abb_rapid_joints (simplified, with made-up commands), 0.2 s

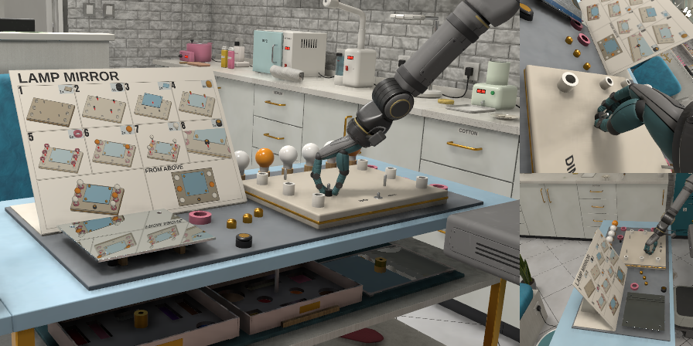R joints -22 16 13 125 -47 3 44, 410 252 895, 1 0 -100, 82 58 0, 10, tips 13 28 105, 20 51 106, 5 51 105. Torso joints 538. Base. Camera -532 1096 1234, 79 -56 -24, -57 -82 4
MoveAbsJ [-21.6,15.7,12.7,125.5,-47.3,2.8,43.9], v10, fine, tool0;
g_MoveTo 10.0;
Set_thumb [12.6,28.4,104.6];
Set_index [20.1,51.3,105.5];
Set_middle [4.8,50.8,105.4];
Set_torso [538.2];
Set_base [0.0,0.0,0.0];

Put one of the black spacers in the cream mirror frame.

MoveAbsJ [-18.7,15.5,15.7,125.3,-46.5,3.7,42.8], v60, fine, tool0;
g_MoveTo 13.1;
Set_thumb [12.6,26.5,104.5];
Set_index [20.1,53.2,105.5];
Set_middle [4.8,52.7,105.4];
